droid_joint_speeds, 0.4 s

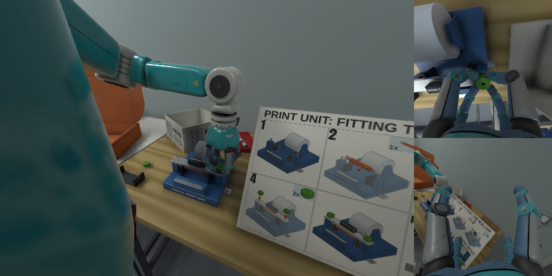R joints 25 45 0 126 -84 52 -90, 430 -166 422, 40 91 -7, 85 -40 -36, 126, tips 0 -73 123, 72 0 123, 0 72 123, -72 0 123. L joints 37 65 -54 124 -114 86 41, 341 299 88, 0 0 -100, 94 -35 0, 25, tips 0 19 122, 19 0 122, 0 -19 122, -19 0 123. Torso joints 551. Base. Head 54 27. Camera 130 74 335, 52 72 -46, 81 -59 0

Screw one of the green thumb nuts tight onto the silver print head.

[0.01, 0.00, 0.00, 0.00, 0.00, 0.00, 0.01, 0.00, 0.000, 0.000, 0.000, 0.000, 0.000, 0.000, 0.000, 0.000, 0.000, 0.000, 0.000, 0.000, -0.16, -0.09, 0.23, -0.01, -0.04, 0.14, 1.88, 0.71, 0.000, 0.010, 0.003, 0.011, 0.000, 0.002, 0.000, -0.009, 0.002, -0.012, 0.000, 0.000, -0.004, 0.000, 0.000, 0.000, 0.00, 0.00]
